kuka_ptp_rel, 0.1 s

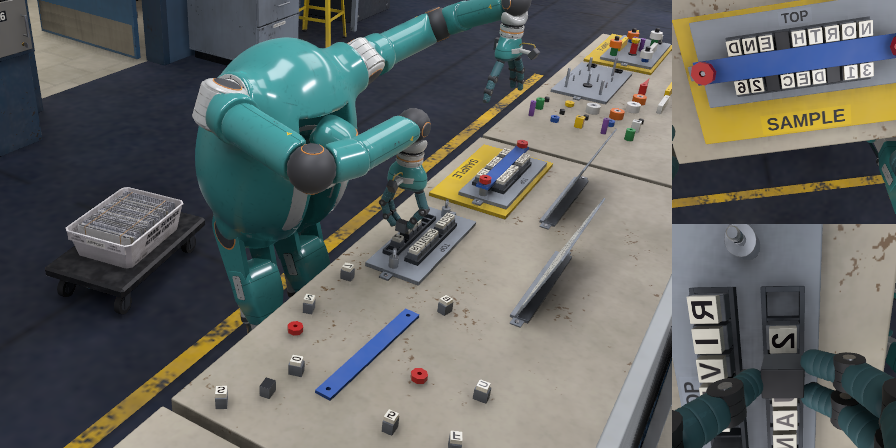R joints 94 31 -71 107 88 -93 -100, 365 21 80, 0 -1 -100, -97 -25 1, 21, tips 0 -20 145, 12 18 146, -12 18 147. L joints -25 93 62 106 -76 114 -73, 276 517 248, 1 0 -100, 3 -100 0, 126, tips 0 75 145, 12 -74 147, -12 -74 147. Torso joints 470. Base. Camera 1284 -1199 954, -58 63 -51, 72 70 4

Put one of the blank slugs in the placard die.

R: PTP_REL {A1 -0.75, A2 -0.27, A3 -0.69, A4 -0.04, A5 -0.98, A6 0.59, A7 0.04}
R: GRIP(6.6)
